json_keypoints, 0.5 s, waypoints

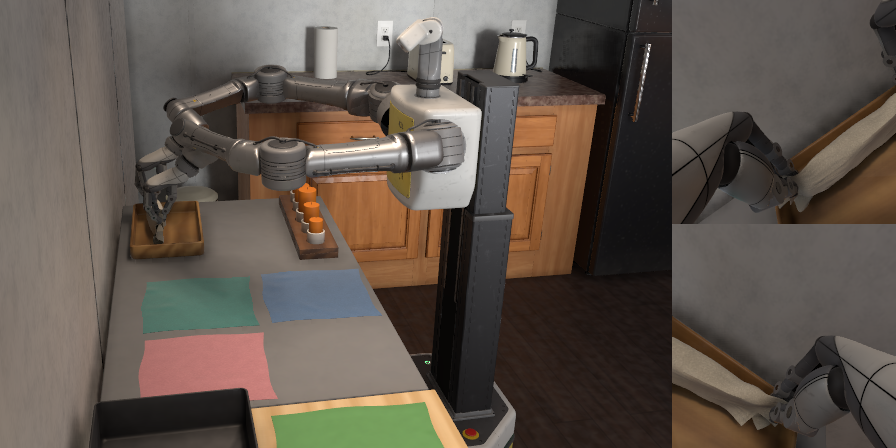R 788 -246 83, 10 0 -100, 100 0 10, 0, tips 17 40 135, 26 55 136, 9 55 135, -11 52 132. L 764 -40 97, 9 1 -100, -100 0 -9, 0, tips 17 -42 134, 26 -53 136, 4 -50 134, -11 -51 131. Base. Camera 728 1896 853, -21 -90 -38, -98 21 3
{"right": {"points": [776.9, -245.7, 202.0, 778.4, -245.6, 81.6, 798.3, -245.6, 83.5], "thumb": [16.7, 40.1, 134.9], "index": [25.7, 54.9, 136.0], "middle": [9.2, 54.8, 135.5], "ring": [-11.3, 51.5, 131.7]}, "left": {"points": [752.6, -40.2, 216.6, 753.5, -39.5, 96.2, 773.5, -39.5, 98.0], "thumb": [17.1, -42.0, 134.3], "index": [25.5, -53.4, 135.5], "middle": [4.3, -50.0, 134.2], "ring": [-11.0, -51.4, 131.3]}, "base": [0.0, 0.0, 0.000]}

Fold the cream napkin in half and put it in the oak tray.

{"right": {"points": [792.7, -245.7, 189.6, 795.6, -245.3, 69.2, 815.5, -245.3, 71.4], "thumb": [22.3, 83.3, 112.3], "index": [18.4, 29.9, 122.8], "middle": [5.8, 42.8, 128.9]}, "left": {"points": [784.2, -39.4, 213.9, 786.4, -39.2, 93.5, 806.3, -39.3, 95.5], "thumb": [22.8, -82.1, 112.6], "index": [18.6, -29.6, 123.2], "middle": [5.4, -40.4, 128.6], "ring": [-11.0, -52.6, 131.4]}, "base": [-0.1, 0.0, 0.000]}
